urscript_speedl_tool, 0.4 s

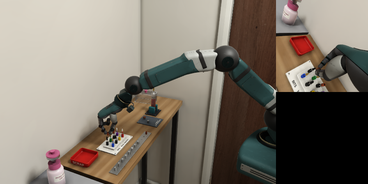R -130 586 966, 0 100 0, -100 0 7, 0, tips 16 37 124, 16 57 125, 6 44 66. Camera 661, 0 39 92, 100 0 0

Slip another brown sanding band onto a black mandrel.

speedl(in_tool([0.002, 0.000, 0.002, 0.00, 0.00, 0.00]), a=5)
rq_move(255)
set_thumb([0.000, 0.000, 0.000])
set_index([0.001, -0.002, 0.000])
set_middle([0.000, 0.000, 0.000])
